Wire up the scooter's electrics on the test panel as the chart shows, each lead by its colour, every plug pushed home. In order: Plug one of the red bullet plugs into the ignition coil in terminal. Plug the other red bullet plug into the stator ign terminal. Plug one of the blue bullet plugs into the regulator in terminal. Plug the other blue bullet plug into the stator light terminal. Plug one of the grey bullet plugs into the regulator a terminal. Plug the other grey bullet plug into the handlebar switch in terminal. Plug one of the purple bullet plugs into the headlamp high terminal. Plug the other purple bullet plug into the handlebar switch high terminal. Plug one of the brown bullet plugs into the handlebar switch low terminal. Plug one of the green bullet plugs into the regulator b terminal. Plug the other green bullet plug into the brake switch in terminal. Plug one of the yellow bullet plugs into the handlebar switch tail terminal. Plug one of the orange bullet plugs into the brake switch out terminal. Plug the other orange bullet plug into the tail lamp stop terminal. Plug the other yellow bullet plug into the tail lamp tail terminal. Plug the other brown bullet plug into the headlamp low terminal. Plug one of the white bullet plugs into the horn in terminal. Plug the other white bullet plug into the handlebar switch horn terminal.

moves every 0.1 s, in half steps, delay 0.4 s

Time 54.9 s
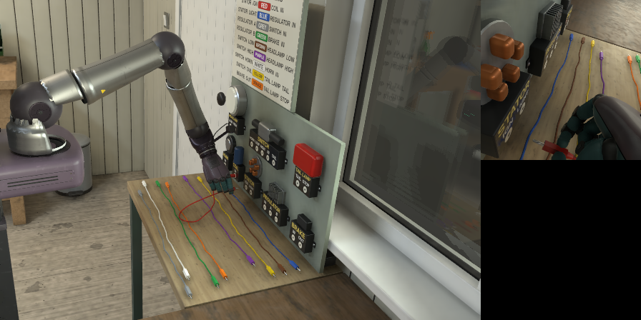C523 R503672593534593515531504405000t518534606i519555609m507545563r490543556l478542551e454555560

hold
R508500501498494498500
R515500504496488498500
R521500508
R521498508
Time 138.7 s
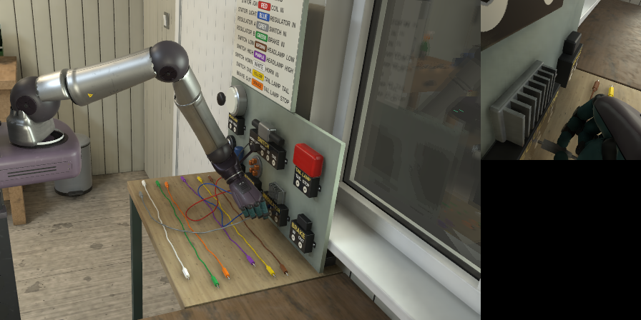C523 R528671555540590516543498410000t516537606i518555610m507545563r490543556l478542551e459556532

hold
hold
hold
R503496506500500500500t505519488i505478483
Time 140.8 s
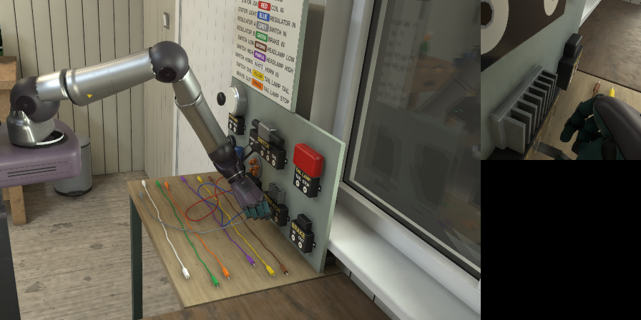C523 R529670555540590517543498410010t517528605i518563608m507543573r490541564l478539558e459556531

R409486516500464500500r500500502l500500502
R404496524500458500500i499504502r500500502
R402502528500454500500e486478479
R403504530500452498500
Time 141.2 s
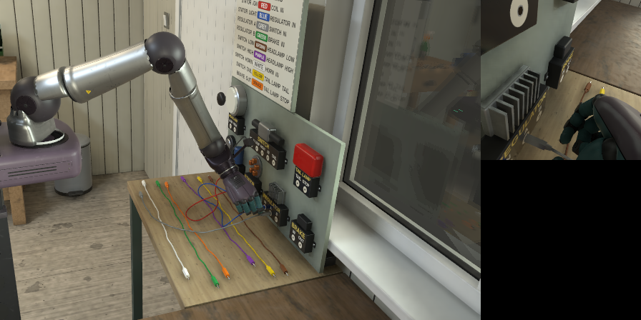C523 R522667554539590517545497411006t518530605i518559606m507543572r490541563l479539557e457550530

R405502532502452498500
R405502532502452498500
R405504532502452500500
R405504532500452500500
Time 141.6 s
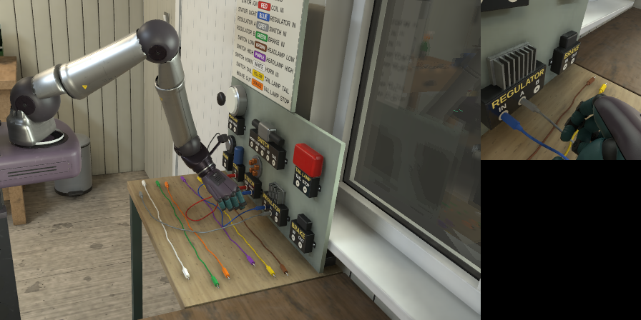C523 R506666558534590526565497424009t518529606i518564608m507543574r490541566l479539560e453544528

R405504534500452500500
R405504534500452500500
R405504534502452500500
R405504532502452500500e506520477
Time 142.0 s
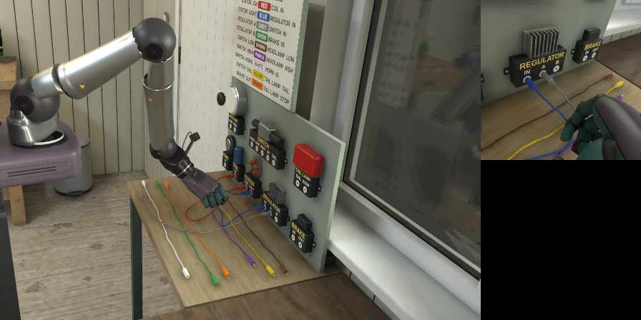C523 R490666564527590535583497445009t518529606i518564608m507543574r490541566l479539560e452542524

R405504532502452498500
R405504532502452498500
R405504534502452498500
R405504534500452500500
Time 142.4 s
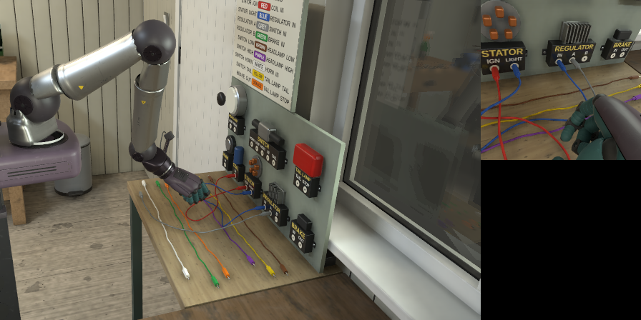C523 R474667570516590540595496469009t518529606i518564608m507543574r490541566l479539560e452543522

R405504534500452500500
R405504536500452500500
R409508536502452500500
R415514535502456500500
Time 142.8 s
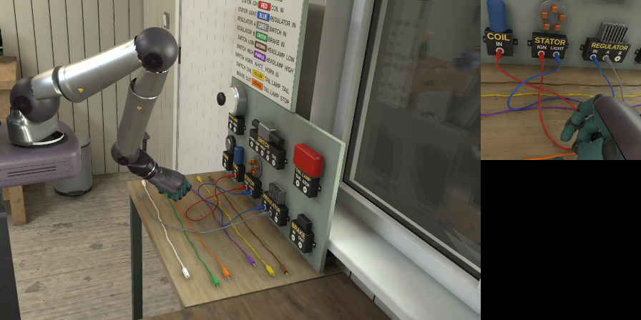C523 R458668575506590544600495496009t518529606i518564608m507543574r490541566l479539560e454547520

R433526533500468500500
R453532529
R476528519
hold
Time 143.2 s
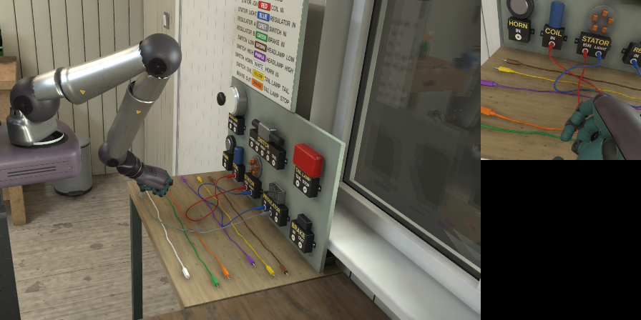C523 R442669581494590543597495524009t518529606i518564608m507543574r490541566l479539560e456550522

hold
hold
hold
R493504513
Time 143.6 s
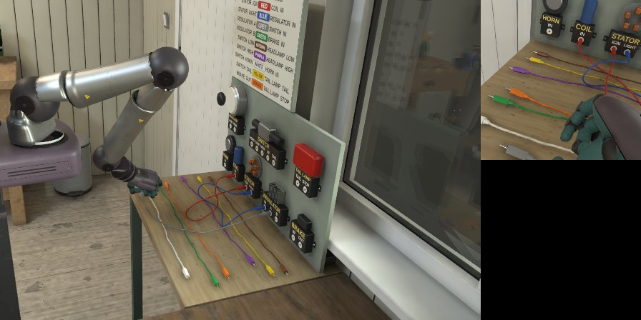C523 R435674586489590542594495534009t518529606i518564608m507543574r490541566l479539560e460559527

R489508525e508524517
R484512538502498500500e511532531
R482516540e512538537
R484520540e510540541
R485528534e512544535
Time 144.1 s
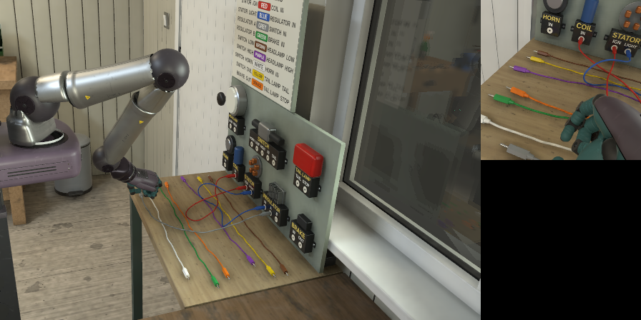C523 R435674586489590542594495534009t518529606i518564608m507543574r490541566l479539560e460560527

R488530523
R494530515
R495526507
R498522502
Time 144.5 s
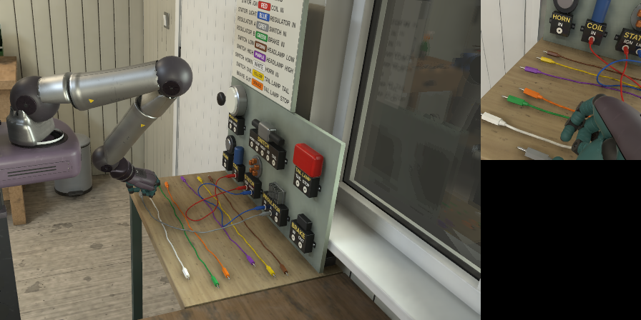C523 R432677592489590543594495535009t518529606i518564608m507543574r490541566l479539560e462566533

R498514500
R498510500
hold
hold
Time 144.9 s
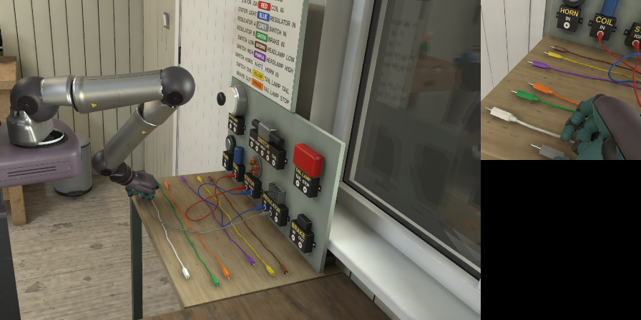C523 R431682596489590543594495535009t518529606i518564608m507543574r490541566l479539560e463572537

Rt500504501i501495500
hold
Ri501495500
Rt499503500i500495500
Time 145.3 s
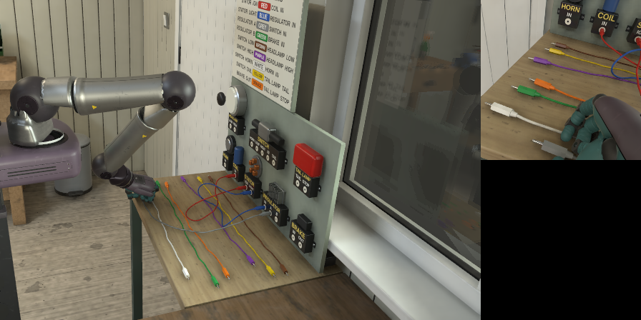C523 R431684596489590543594495535009t518529606i518564608m507543574r490541566l479539560e463575537

Ri500495500
Rt499502500i500495500
Rt499500500i500498499
R500502498t500503498i501496497m500500498r500500498l500500498
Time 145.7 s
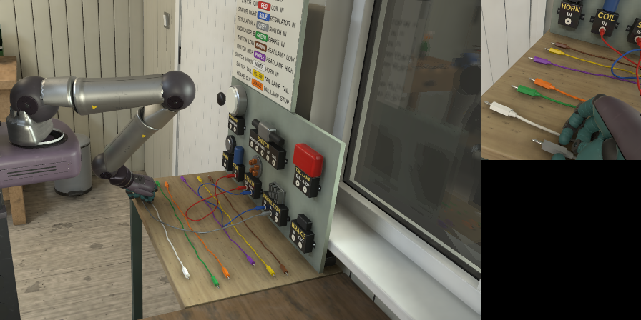C523 R431684596489590543594495535003t518533606i519559608m507543574r490541566l479539560e463575537

R500500498t500504498i501495497m500500497r500500497
R500494498m500500497l501500497
R500484498m500500497r500500497
R498474498m500500497r500500497l501501498
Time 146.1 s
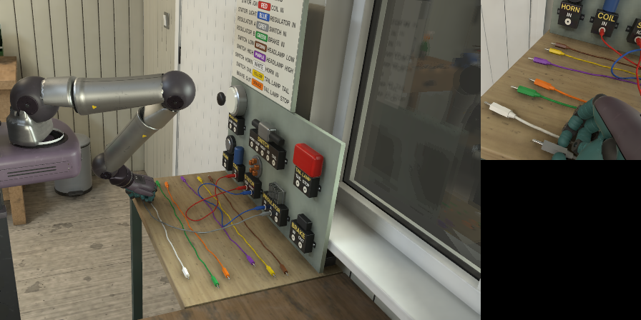C523 R431684596489590543594495535001t518534606i518556608m507543574r490541566l479539560e463575537

R496466498t500502499i501497499m500500497l500500498
R492460497r500501498l500501498
R491458495m500501499
R491468495i500497499
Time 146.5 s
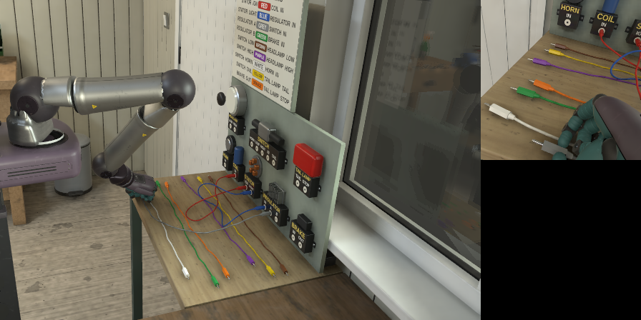C523 R431683596489590543594495535000t518534606i519555608m507543570r490540562l479539556e463574537

hold
hold
hold
hold
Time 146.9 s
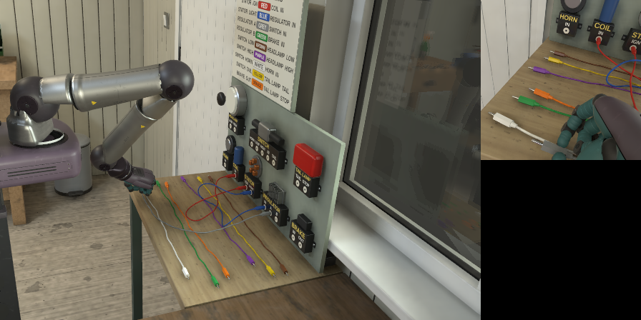C523 R430676596489590543594495535000t518534606i519555608m507544568r490541560l479540554e462566537

R519486490500510500500t500504498i501496497
R538474482498522500500t500505498i501495497m500500498r499501498l500500499
R561458471498534502500t500506498i501494497m500500497l500501498
R573452466498540502500r500501498
R581446463500544502500m500500497r500501498l500501498
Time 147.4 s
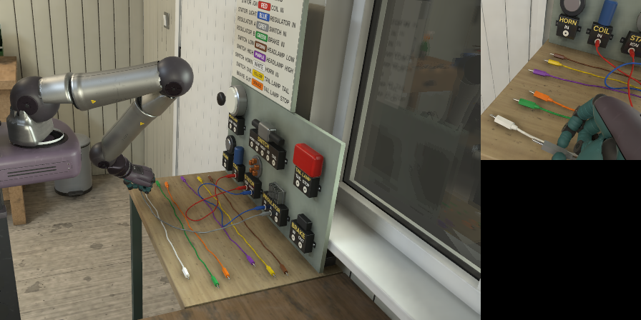C523 R430675595489590543594495535000t518534606i519555608m507544568r490541560l479540554e462566536

R583446463498546502500e464420462
R583446463498546502500e460418466
R583446463498546502500
R583444463498546502500
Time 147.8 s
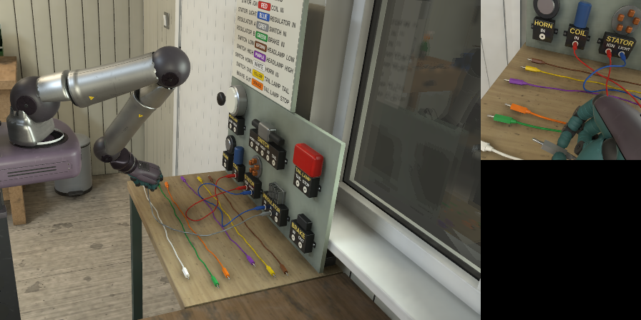C523 R438670592495590544598496520000t518535607i519555608m507544565r490542558l478541552e459557532

R582444461498548502500
R582444461498548502500
R582446459498548502500
R582446459498546502500
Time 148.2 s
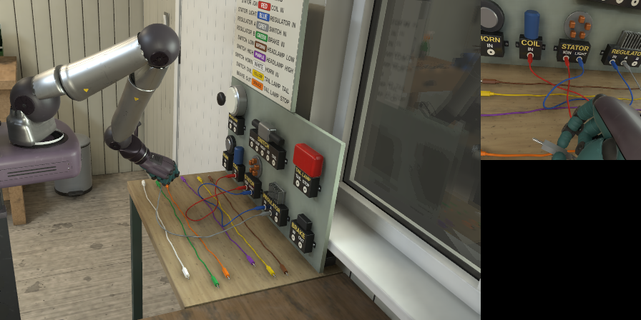C523 R453661586505590543600497494000t518535607i519555609m507544563r490543557l478542551e453544526

R584446457498546502500
R582446457498546502500e454452501
R582446455500546502500
R580446455500546502500
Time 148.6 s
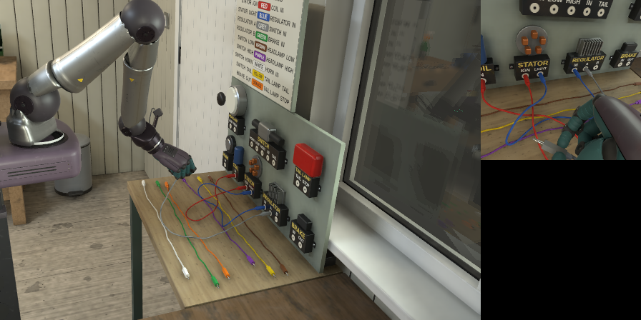C523 R467652580515591539594499467000t518535607i519555609m507544563r490543557l478542551e444531525

R582446455498548502500
R580448455498548504500
R582448455498548504500
R584452457498546504500
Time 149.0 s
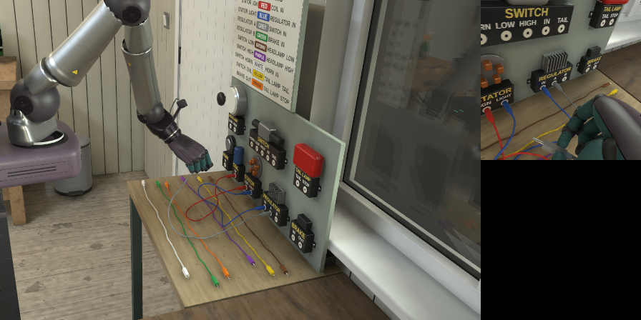C523 R481644573523591534582500443000t518535607i519555609m507544563r490543557l478542551e436522525

R587458465498546502500
R583480485498542502500
R575500504498538502500
R560510516498526502500
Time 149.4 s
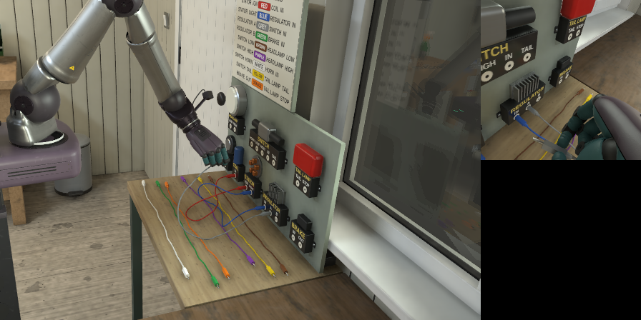C523 R495635565530592526564501423000t518535607i519555609m507544563r490543557l478542551e432519526

R544510515
R525504511
hold
R502500502500500498500
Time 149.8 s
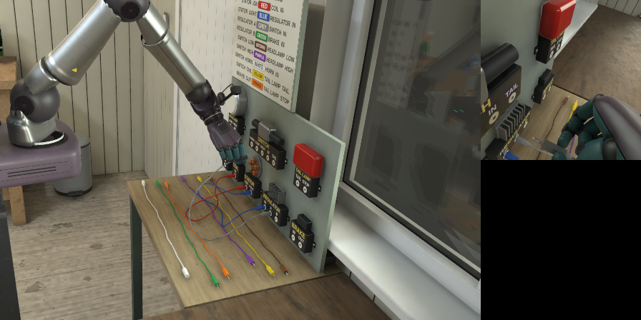C523 R511631562534593516541501409000t518535607i519555609m507544563r490543557l478542551e439525529

Re506506495
hold
hold
hold
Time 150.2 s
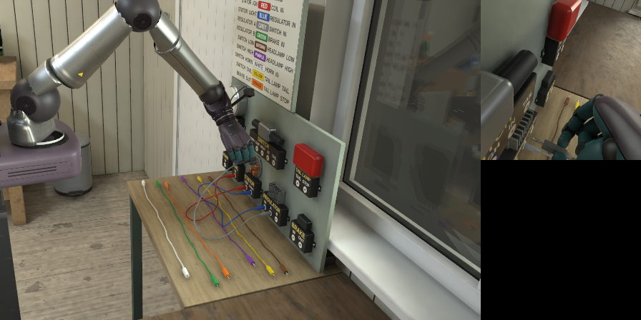C523 R516632564534593515537501407000t518535607i519555609m507544563r490543557l478542551e442527531

hold
R508494501498494500500
R517492506496488498500
R523492508496486498500
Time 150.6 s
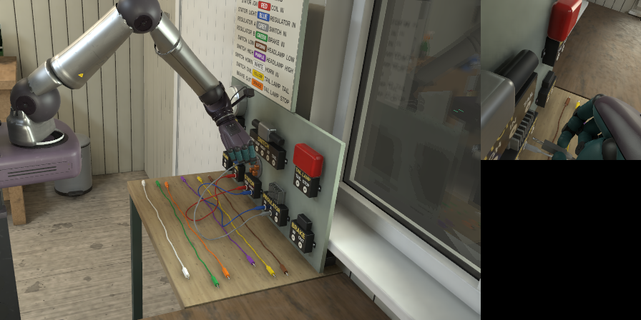C523 R516632564534593515537501407000t518535607i519555609m507544563r490543557l478542551e442528530

R523494510
R519496508
R515498506
R510500503
